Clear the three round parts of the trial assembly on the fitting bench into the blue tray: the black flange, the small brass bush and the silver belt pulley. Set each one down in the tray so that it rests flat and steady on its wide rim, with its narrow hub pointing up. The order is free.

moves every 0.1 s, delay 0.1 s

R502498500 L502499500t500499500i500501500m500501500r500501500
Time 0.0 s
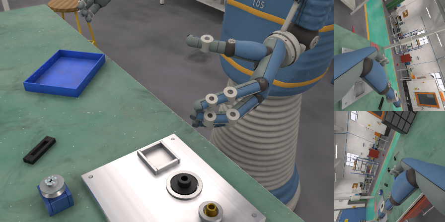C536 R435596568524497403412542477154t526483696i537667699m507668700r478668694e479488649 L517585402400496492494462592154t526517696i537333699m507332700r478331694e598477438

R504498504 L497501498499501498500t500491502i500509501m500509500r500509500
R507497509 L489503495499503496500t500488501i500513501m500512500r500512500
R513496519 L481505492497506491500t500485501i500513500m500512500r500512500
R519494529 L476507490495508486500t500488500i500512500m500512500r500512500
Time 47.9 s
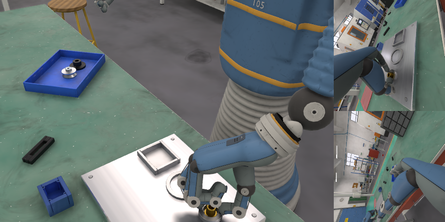C536 R447593588524497403412543477154t526483696i537667698m507668700r478668694e485484656 L525652363487593466597505476012t530452675i532399677m511430617r481435604e607499415

Li499496502r500500503
Lt500502501i499497501
Li499498501
Lt500502501
Li500498501
hold
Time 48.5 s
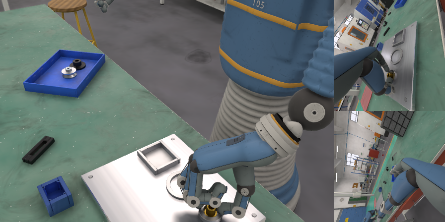C536 R447593588524496403412543477154t526483696i537667698m507668700r478668694e485484656 L525652364487593466597505476015t529453676i531396679m511430620r481435606e607499415

Lt500496500i500504500
Lt500495500i500505500
Li500505500
Li501505500
Lt500499500i501505500
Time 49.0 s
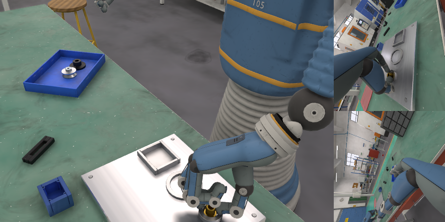C536 R447593588524497403412543477154t526483696i537667698m507668700r478668694e485484656 L525652364486593466597505476008t529449676i532400679m511430620r481435606e607499415

Lt500498500i501505500
Lt500497500i500501500
Lt500500499i500501499m500500499r500500499
L502501500t501498498i500502498m500500496r500499496
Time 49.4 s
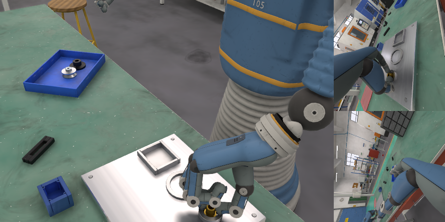C536 R447593588524496403412543477154t526483696i537667698m507668700r478668694e485484656 L525652364486593466597505476005t529448676i532404678m511430620r481435606e607499415

Lt501497498i501504498m500501495r500500495
Lt501498499m500501495r500500495
Lt500498499m500500495r500500495
Lt500497499m500500495r500499495
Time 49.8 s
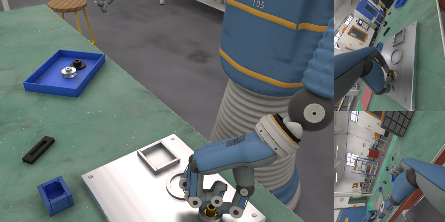C536 R447593588524497403412543477154t526483696i537667698m507668700r478668694e485484656 L525652364487593466597505476004t530448675i533405677m511431614r481435601e607499415

Lt501496499i500504499m500500495r500499496
Lm500500495r500499496
Lm500500495r500499496
Lm500500495r500499496
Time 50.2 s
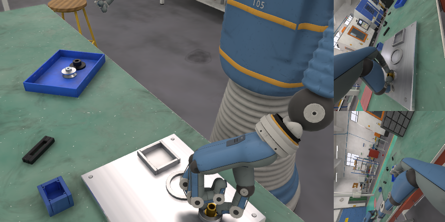C536 R447593588524497403412543477154t526483696i537667698m507668700r478668694e485484656 L525652364487593466597505476004t529448675i532405677m511430607r481434595e607499415

L501501500
Lm500498497r500498497
hold
hold
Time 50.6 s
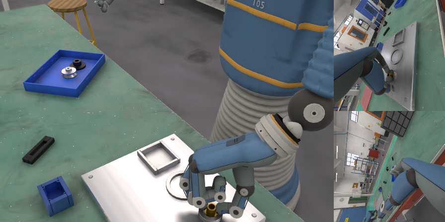C536 R448593588524496403412543477154t526483696i537667698m507668700r478668694e485484656 L525652364487593466597505476005t529448675i533405677m511429602r481432590e607499415

L502497500
L502492500
L502485500
L501479500t500497500i500502500
L501475501t500498500i500501500m500500502r500501502
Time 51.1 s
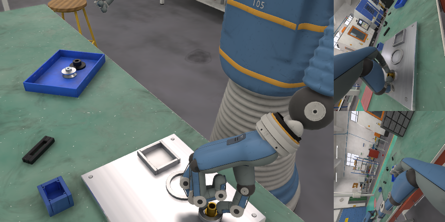C536 R447593588524497403412543477154t526483696i537667698m507668700r478668694e485484656 L525651363486593466597505476005t530448675i532405678m511428602r481431590e607498415

L501475501m500501503r500501504
L501482501i500502499m500501503
Lt501497499i501503499m500500501
Lt501496499m500499499r500500499
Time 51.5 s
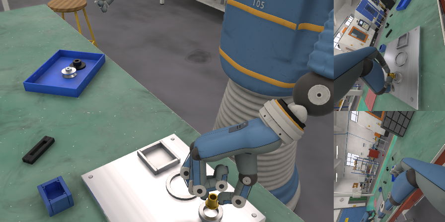C536 R448592588524496403412543477154t526483696i537667698m507668700r478668694e485484656 L525643364486593466597505476005t529448676i532405678m511429605r481432593e608492418

Lt501496498i501504498m500499498r500499498
Lt500495498m500499497r500499497
hold
Li500505499
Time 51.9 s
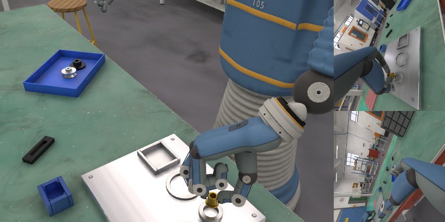C536 R447593588524497403412543477154t526483696i537667698m507668700r478668694e485484656 L525643364487593466597505476005t530447676i533405678m511428603r481431592e608492419

L500495502
L496489506
L488483515
L478479527500501500500e488488516
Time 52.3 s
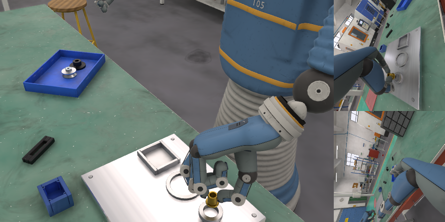C536 R448593588524497403412543477154t526483696i537667698m507668700r478668694e485484656 L524641364487593466597505476005t529447676i532405679m511428602r481431590e608491419

L469480538
L462484545500502500500
L459487548500503500500
L458491550500504500500
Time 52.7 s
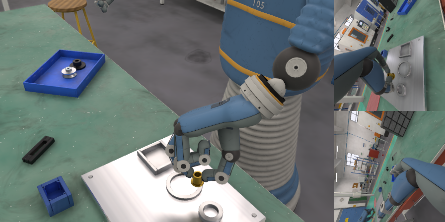C536 R448593588524496403412543477154t526483696i537667698m507668700r478668694e485484656 L515635375486593466597505475005t529447676i532405679m511428602r481431590e604486426

L457494551500504500500
L458496551500504501500
L458497551500504501500
L458497551500504501500
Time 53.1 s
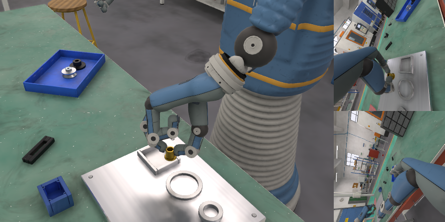C536 R447593588524496403412543477154t526483696i537667698m507668700r478668694e485484656 L499633392486593466596504471005t529447676i532405679m511428602r481431590e593483436

L458497550500504501500
L458498550500505501500
L458498550501505501500
L458499550501504501500
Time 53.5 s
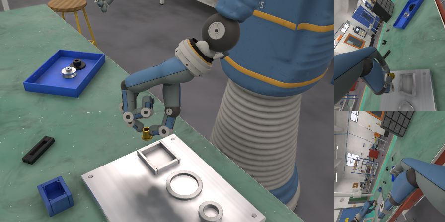C536 R447593588524496403412543477154t526483696i537667698m507668700r478668694e485483656 L484632410484593467594504467005t529447676i532405679m511428602r481431590e582483447

L458498550500504501500
L458498550500504501500
L457497551500505502500
L458498550500504502500
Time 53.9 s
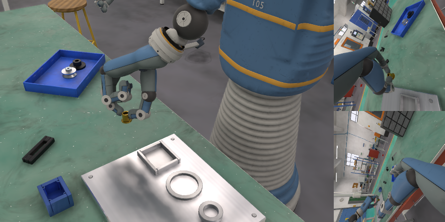C536 R447593588524497403412543477154t526483696i537667698m507668700r478668694e485483656 L468633427483593467593503462005t529447676i532405679m511428602r481431590e573485456

L458498550501504502500
L457498549501504502500
L457497549500504502500
L457498549500504502500
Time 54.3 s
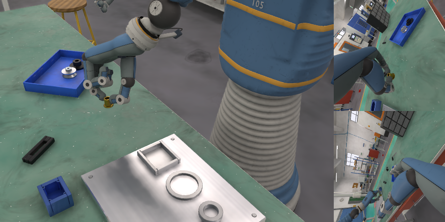C536 R447593588524497403412543477154t526483696i537667698m507668700r478668694e485483656 L453633445482593468591504458005t529447676i532405679m511428602r481431590e566490462

L457497550500504502500
L458497549501505502500
L457497549501505502500
L457497547501504502500e480547487
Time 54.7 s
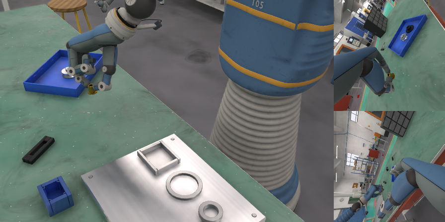C536 R447593588524497403412543477154t526483696i537667698m507668700r478668694e485483656 L438633463481593469589503454005t529447676i532405679m511428602r481431590e560498462

L457498548501504503500e476549497
L457499548501504503500e474551505
L457501548501504503500
L457503548501504503500
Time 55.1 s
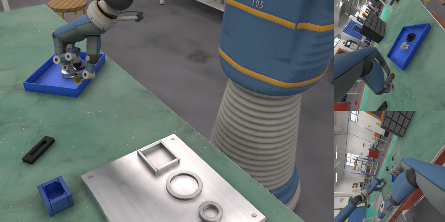C536 R447593588524497403412543477154t526483696i537667698m507668700r478668694e485483656 L422633480480593470587502450005t529447676i532405679m511428602r481431590e553512461

L458507548501504503500
L459512547
L461519544500503503500
L465527540
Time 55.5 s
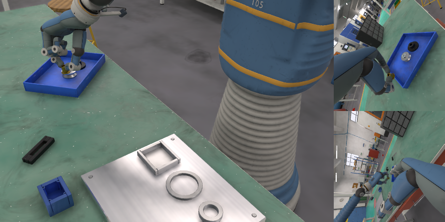C536 R447593588524497403412543477154t526483696i537667698m507668700r478668694e485483656 L407636497480594471585502447005t529447676i532405679m511428602r481431590e544530470

L473533531
L484535519
L493531508
L499525500e500539513
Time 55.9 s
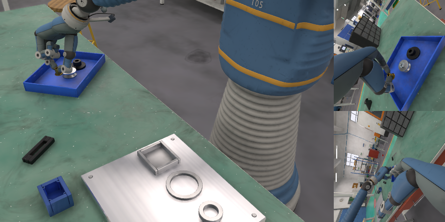C536 R447593588523497403412543477154t526483696i537667698m507668700r478668694e485483656 L396647510480594472584502445005t529447676i532405679m511428602r481431590e537551485

L502518497t501496499i501505497e501533507
L504513497
L504508498
Lt501498500i501503499m500500501
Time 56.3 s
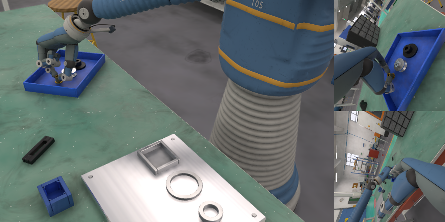C536 R447592588524497403412543477154t526483696i537667698m507668700r478668694e486483656 L395655510477593472584504445005t529448676i532406678m511428602r481431590e537559487

Li500502500m500501503r500501502
L505499500500500501500i500502499m500501504r500501503
Lt501497499i500503499
Lt501496499m500500499
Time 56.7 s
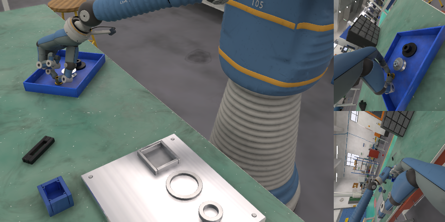C536 R448593588524496403412543477154t526483696i537667698m507668700r478668694e485483656 L395656510477593472584504445005t529448676i532405678m511429604r481432592e537560487

Li501504498r500500498
Lt500498499i500502499m500500499r500500499
L505499500t500501500i500500501m500500501r500500501
Lt500502500i500498500r500500501
L505497500t500503500i500497500m500500501
